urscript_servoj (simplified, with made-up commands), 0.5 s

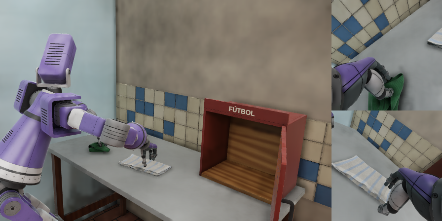R joints 115 85 -112 124 -132 31 -140, 459 -282 87, 13 5 -99, 92 36 14, 57, tips 15 11 125, 24 82 126, 6 82 125, -10 40 66. L joints 98 57 -96 128 34 -76 87, 448 173 46, -7 0 -100, -99 -12 7, 23, tips 16 -27 124, 23 -66 125, 6 -64 125, -10 -40 66. Torso joints 417. Base. Camera -400 -1351 695, 65 72 -23, 75 -66 3
right: servoj([2.0134, 1.4832, -1.9497, 2.1645, -2.3114, 0.5346, -2.4474])
right: rq_move(105)
right: set_thumb([0.015, 0.011, 0.125])
right: set_index([0.024, 0.082, 0.126])
right: set_middle([0.006, 0.082, 0.125])
right: set_ring([-0.010, 0.040, 0.066])
left: servoj([1.7019, 0.9926, -1.6695, 2.2280, 0.5931, -1.3273, 1.5258])
left: rq_move(195)
left: set_thumb([0.016, -0.027, 0.124])
left: set_index([0.023, -0.066, 0.125])
left: set_middle([0.006, -0.064, 0.125])
left: set_ring([-0.010, -0.040, 0.066])
set_torso([0.417])
set_base([0.000, 0.000, 0.0000])

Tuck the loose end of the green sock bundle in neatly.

right: rq_move(104)
right: set_thumb([0.015, 0.011, 0.124])
right: set_index([0.024, 0.082, 0.125])
right: set_middle([0.006, 0.083, 0.125])
right: set_ring([-0.010, 0.040, 0.065])
left: servoj([1.6964, 0.9980, -1.6703, 2.2437, 0.5854, -1.3358, 1.5342])
left: rq_move(234)
left: set_thumb([0.015, -0.034, 0.124])
left: set_index([0.023, -0.057, 0.125])
left: set_middle([0.006, -0.054, 0.125])
